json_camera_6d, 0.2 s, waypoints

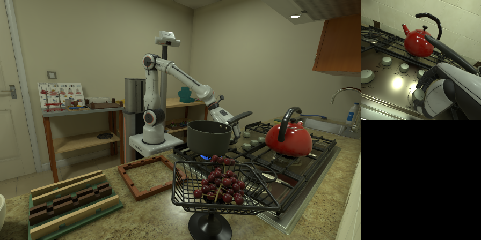R 281 108 968, 16 90 40, 57 24 -78, 32, tips 21 41 176, 34 93 178, 9 95 178, -14 59 80, -31 59 72. Base. Camera 1296, 6 -96 -26
{"arm": {"position": [0.281, 0.108, 0.968], "rotation": [0.804, -0.355, 0.478, 0.572, 0.239, -0.785], "gripper": 0.032, "thumb": [0.021, 0.041, 0.176], "index": [0.034, 0.093, 0.178], "middle": [0.009, 0.095, 0.178], "ring": [-0.014, 0.059, 0.080], "little": [-0.031, 0.059, 0.072]}, "base": [0.000, 0.000, 0.000]}

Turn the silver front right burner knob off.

{"arm": {"position": [0.281, 0.108, 0.970], "rotation": [0.876, -0.319, 0.361, 0.447, 0.261, -0.855], "gripper": 0.017, "thumb": [0.023, 0.059, 0.171], "index": [0.032, 0.084, 0.175], "middle": [0.009, 0.083, 0.174], "ring": [-0.015, 0.060, 0.080], "little": [-0.030, 0.059, 0.072]}, "base": [0.000, 0.000, 0.000]}
